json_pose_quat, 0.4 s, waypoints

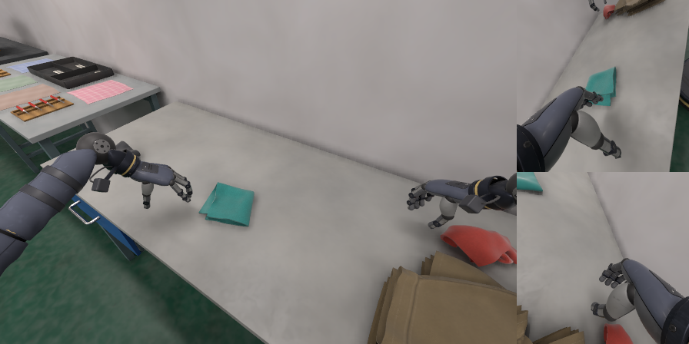R 489 -423 922, 0 0 -100, 96 29 0, 44, tips 15 17 124, 21 76 125, 4 76 125, -12 77 121, -28 79 109. L 559 260 893, 0 0 -100, -26 96 0, 96, tips 15 11 124, 21 -102 126, 4 -105 125, -13 -105 121, -28 -102 104. Base. Head 0 42. Camera 134 0 1387, 74 0 -67, 0 -100 0
{"right": {"position": [0.489, -0.423, 0.922], "rotation": [0.001, 0.597, 0.802, 0.001], "gripper": 0.044, "thumb": [0.015, 0.017, 0.124], "index": [0.021, 0.076, 0.125], "middle": [0.004, 0.076, 0.125], "ring": [-0.012, 0.077, 0.121], "little": [-0.028, 0.079, 0.109]}, "left": {"position": [0.559, 0.260, 0.893], "rotation": [0.002, 0.133, -0.991, -0.001], "gripper": 0.096, "thumb": [0.015, 0.011, 0.124], "index": [0.021, -0.102, 0.126], "middle": [0.004, -0.105, 0.125], "ring": [-0.013, -0.105, 0.121], "little": [-0.028, -0.102, 0.104]}, "base": [0.000, 0.000, 0.000], "head": [-0.001, 0.731]}

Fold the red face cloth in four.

{"right": {"position": [0.434, -0.547, 0.904], "rotation": [0.011, 0.769, 0.639, 0.007], "middle": [0.004, 0.077, 0.125]}, "left": {"index": [0.021, -0.104, 0.124], "middle": [0.004, -0.104, 0.125], "little": [-0.028, -0.103, 0.103]}}
